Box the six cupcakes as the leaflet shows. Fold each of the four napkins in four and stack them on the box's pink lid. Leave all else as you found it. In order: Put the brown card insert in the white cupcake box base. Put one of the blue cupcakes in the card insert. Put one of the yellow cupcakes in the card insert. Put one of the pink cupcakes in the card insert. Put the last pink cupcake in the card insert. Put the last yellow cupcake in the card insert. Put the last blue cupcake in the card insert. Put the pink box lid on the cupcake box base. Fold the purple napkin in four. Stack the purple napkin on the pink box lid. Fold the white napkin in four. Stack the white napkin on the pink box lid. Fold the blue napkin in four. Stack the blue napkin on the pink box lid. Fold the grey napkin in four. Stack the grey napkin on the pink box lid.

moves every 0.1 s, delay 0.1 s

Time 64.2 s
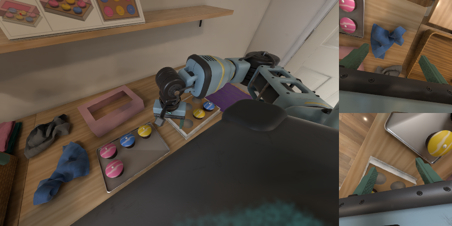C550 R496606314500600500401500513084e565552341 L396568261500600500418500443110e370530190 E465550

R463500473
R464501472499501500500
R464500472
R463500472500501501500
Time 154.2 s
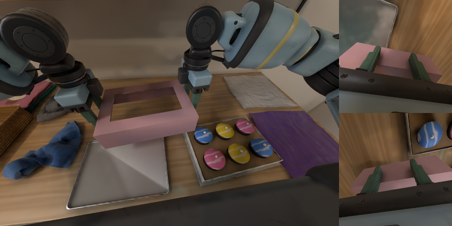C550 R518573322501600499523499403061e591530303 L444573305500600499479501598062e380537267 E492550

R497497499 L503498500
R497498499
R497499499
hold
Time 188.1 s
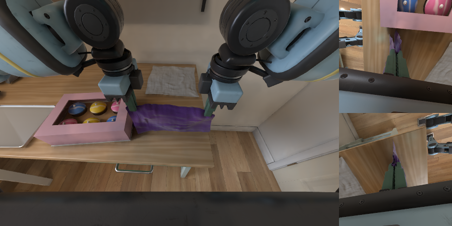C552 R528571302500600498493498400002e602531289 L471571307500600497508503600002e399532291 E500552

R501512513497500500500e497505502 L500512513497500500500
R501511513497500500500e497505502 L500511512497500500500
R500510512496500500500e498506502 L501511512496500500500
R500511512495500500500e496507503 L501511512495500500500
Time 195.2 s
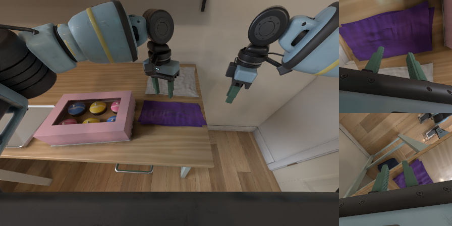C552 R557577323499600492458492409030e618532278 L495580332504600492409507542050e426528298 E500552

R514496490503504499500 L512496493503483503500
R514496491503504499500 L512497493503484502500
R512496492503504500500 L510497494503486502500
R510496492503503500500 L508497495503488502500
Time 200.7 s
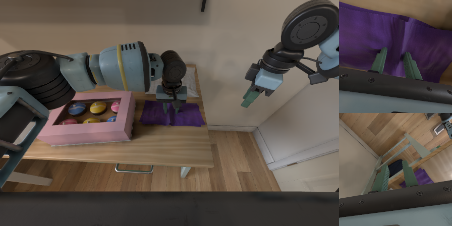C552 R566574317500600500450500413030e626530269 L501602328499600501400499507030e430538300 E500552

L500504499499500500504
hold
hold
hold
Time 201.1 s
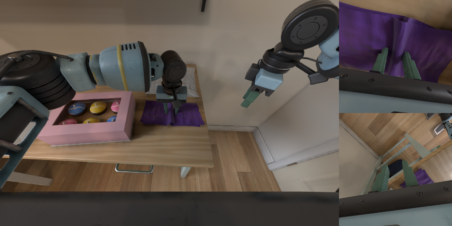C552 R566574317500600500450500413030e626530269 L501602328499600500400499507033e430538300 E500552

L500504500500500500492
hold
hold
hold
L500504499499500500495
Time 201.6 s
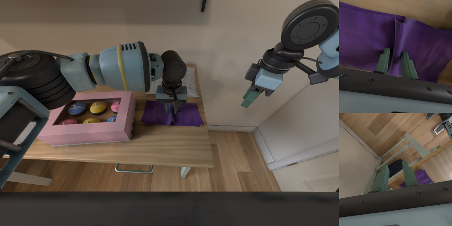C552 R566574317500600500450500413030e626530269 L501602328499600501400499507025e430538300 E500552

hold
hold
hold
L500505499500500500494
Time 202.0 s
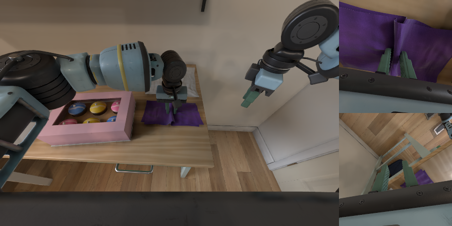C552 R566574317500600500450500413030e626530269 L501602328499600500400499506021e430538300 E500552

hold
L499504499
hold
L500504499499501500495
hold
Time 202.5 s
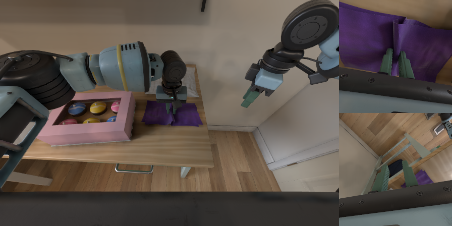C552 R566574317500600500450500413030e626530269 L501602328499600501400499506011e430538300 E500552

hold
hold
L500504500500500500494
L500504500500500500494
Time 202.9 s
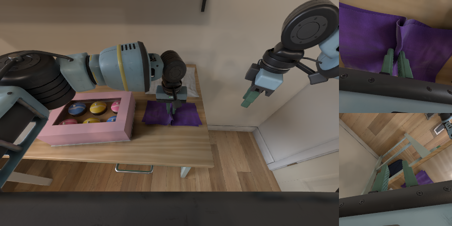C552 R566574317500600500450500413030e626530269 L501602328499600501400499507008e430538300 E500552

hold
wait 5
L500500500
L500499499
L500493499
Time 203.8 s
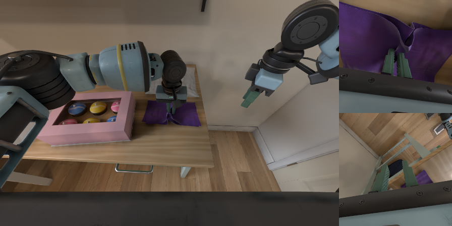C552 R566574317500600500450500413030e626530269 L501602328499600500400499507008e430538300 E500552

L500486500
R500500500 L500481500
L500479500
L500478500
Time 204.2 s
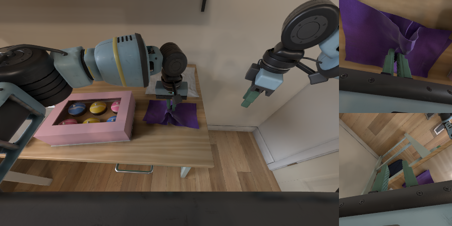C552 R566574317500600500450500413030e626530269 L500593328499600500400499507008e430535299 E500552

L500478500
L500478500
L500479500e500486498
L500479500
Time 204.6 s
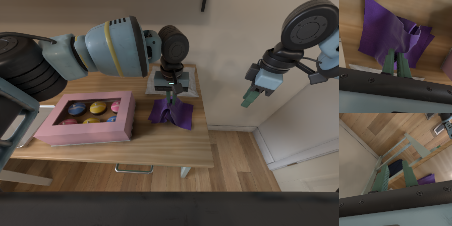C552 R566574317500600500450500413030e626530269 L501585328499600501400499507008e430530299 E500552

L500479500
L500478500
L500479500
L499479500499500499500
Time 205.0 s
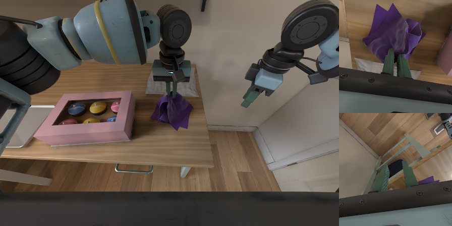C552 R566574317500600500450500413030e626530269 L501575328499600501400499507008e430525298 E500552

L498479499
L496479499500500500500
L494479498
L492480497e494487496
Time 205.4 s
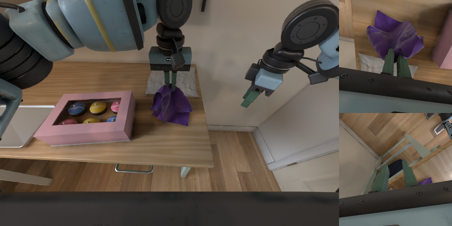C552 R566574317500600500450500413030e625530269 L499566327500600500400500507008e429521297 E500552

L491481496
L489482496
L488483496
L487484495
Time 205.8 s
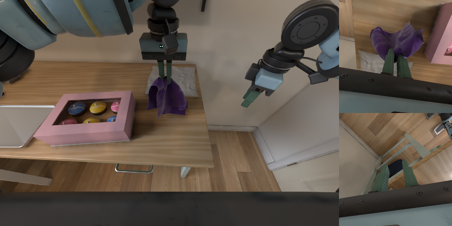C552 R566574317500600500450500413030e626530269 L494558326500600500400500506008e425516295 E500552

L487484495
L488485496
L490488496
L493492497
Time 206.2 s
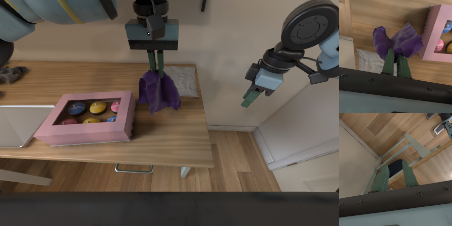C552 R566574317500600500450500413030e626530269 L489552323500600500400500506008e421514294 E500552

L495495499
hold
L500499500
hold
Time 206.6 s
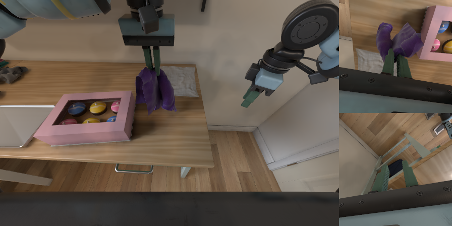C552 R566574317500600500450500413030e626530269 L488550323500600500400500506008e420513293 E500552

hold
hold
hold
hold
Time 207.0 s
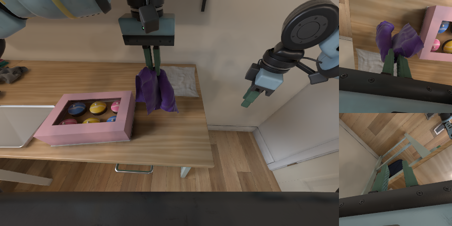C552 R566574317500600500450500413030e626530269 L488550323500600500400500506008e420513293 E500552

hold
hold
hold
hold
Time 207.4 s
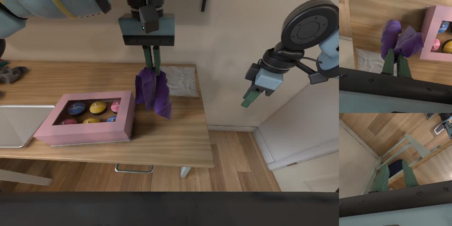C552 R566574317500600500450500413030e626530269 L488550323500600500400500506008e420513293 E500552

hold
hold
hold
hold
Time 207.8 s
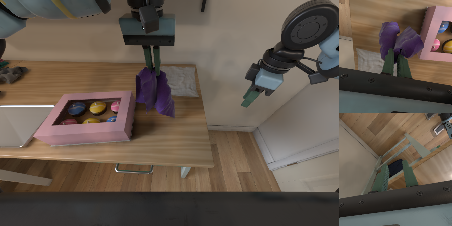C552 R566574317500600500450500413030e626530269 L488550323500600500400500506008e420513293 E500552

hold
hold
hold
hold
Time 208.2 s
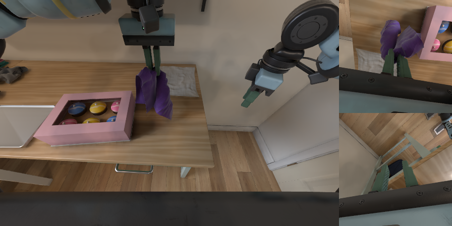C552 R566574317500600500450500413030e626530269 L488550323500600500400500506008e420513293 E500552

hold
hold
hold
hold
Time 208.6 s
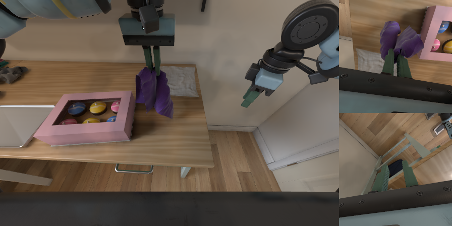C552 R566574317500600500450500413030e626530269 L488550323500600500400500506008e420513293 E500552

hold
hold
hold
hold
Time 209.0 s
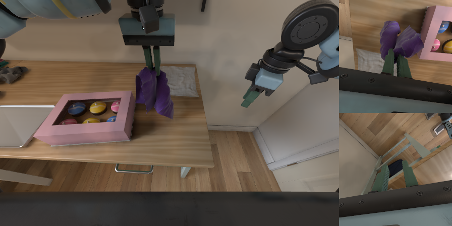C552 R566574317500600500450500413030e626530269 L488550323500600500400500506008e420513293 E500552

hold
hold
hold
hold
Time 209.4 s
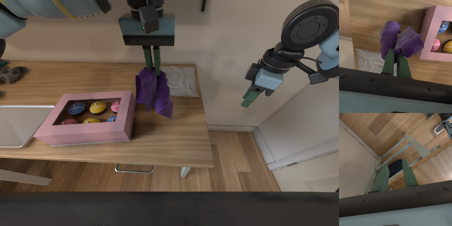C552 R566574317500600500450500413030e626530269 L488550323500600500400500506008e420513293 E500552

hold
hold
hold
hold
hold
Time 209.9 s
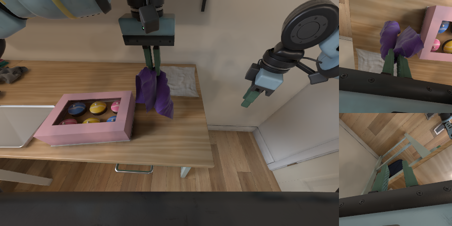C552 R566574317500600500450500413030e626530269 L488550323500600500400500506008e420513293 E500552

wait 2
L500501499
L501501499500498500500
L502502499500496500500
L504503498500494500500
L504504497500492500500
